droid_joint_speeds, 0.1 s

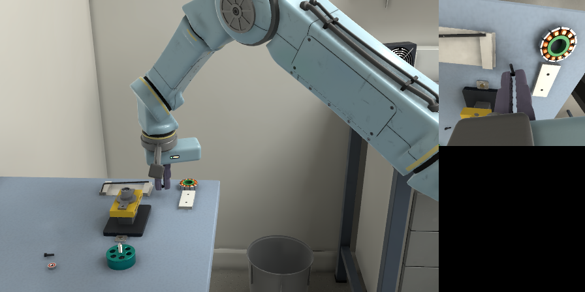R joints 33 53 -12 81 -4 49 13, 531 -410 31, 3 -10 -99, -95 -31 0, 5. Torso joints 534. Base. Camera 360 487 502, 6 -92 -40, -100 -6 -1

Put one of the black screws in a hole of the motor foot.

[0.35, 0.25, 0.44, -0.79, -0.48, 1.58, 0.15, 1.00, 0.002, 0.000, 0.000, 0.00]
